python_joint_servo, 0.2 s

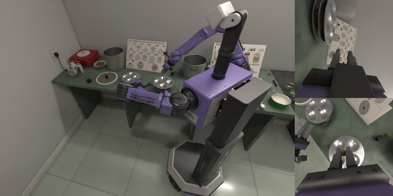R joints 147 2 34 110 100 30 66, 536 -29 174, 52 11 -85, 22 -98 0, 17. L joints 100 41 40 98 -65 58 49, 659 159 117, 91 -42 -1, 2 0 100, 26. Torso joints 698. Base. Camera -289 617 871, 63 -36 -69, -54 -84 -6
right.servo_j([2.573, 0.031, 0.598, 1.925, 1.744, 0.528, 1.158])
right.gripper.move(0.017)
left.servo_j([1.746, 0.719, 0.699, 1.718, -1.140, 1.009, 0.850])
left.gripper.move(0.026)
torso.move(0.698)
base.move(0.000, 0.000, 0.000)

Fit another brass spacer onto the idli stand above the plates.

right.servo_j([2.574, 0.031, 0.598, 1.926, 1.743, 0.528, 1.160])
right.gripper.move(0.000)
left.servo_j([1.713, 0.657, 0.720, 1.659, -0.989, 1.076, 0.734])
